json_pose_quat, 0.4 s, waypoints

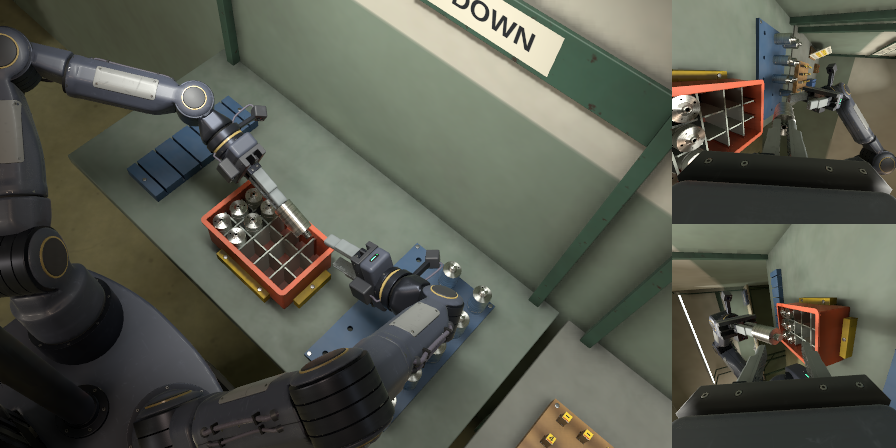R 447 -145 174, 0 92 -38, 0 -38 -92, 50. L 443 0 191, 0 -91 -40, 0 -40 91, 9. Base. Camera 79 -458 1138, 37 32 -87, 69 -72 3
{"right": {"position": [0.447, -0.145, 0.174], "rotation": [0.556, -0.831, 0.001, -0.001], "gripper": 0.050}, "left": {"position": [0.443, 0.000, 0.191], "rotation": [0.546, 0.838, 0.000, -0.001], "gripper": 0.009}, "base": [0.000, 0.000, 0.000]}

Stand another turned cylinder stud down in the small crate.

{"right": {"position": [0.455, -0.184, 0.155], "rotation": [0.413, -0.911, 0.001, 0.000]}, "left": {"position": [0.448, 0.000, 0.186], "rotation": [0.409, 0.913, -0.002, 0.001], "gripper": 0.000}}
